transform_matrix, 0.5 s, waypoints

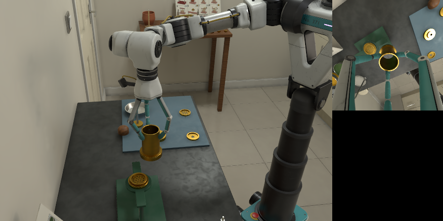R 638 -152 230, -1 0 -100, -100 -6 1, 50, tips 0 -28 198, 29 17 199, -28 17 199. Base. Camera 1084 532 831, -51 -68 -53, -80 60 0
matrix: 0.060 -0.998 -0.013 0.638 -0.998 -0.060 0.002 -0.152 -0.003 0.013 -1.000 0.230; gripper: 0.050; thumb: 0.000 -0.028 0.198; index: 0.029 0.017 0.199; middle: -0.028 0.017 0.199
base: 0.000 0.000 0.000

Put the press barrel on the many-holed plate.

matrix: 0.676 -0.737 -0.005 0.716 -0.737 -0.676 0.003 -0.105 -0.006 0.002 -1.000 0.213; gripper: 0.035; thumb: 0.000 0.012 0.182; index: -0.028 -0.015 0.169; middle: 0.027 -0.013 0.170
